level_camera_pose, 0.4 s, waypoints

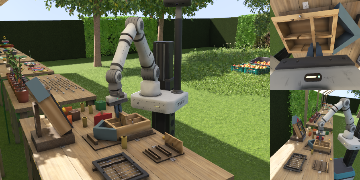R -102 484 1330, 8 99 7, -86 10 -50, 7. Base. Camera 594, -1 25 97, 100 2 0
R474621582508599507414510450007 B500500500

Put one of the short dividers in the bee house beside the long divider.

R476622582500600501414501449000
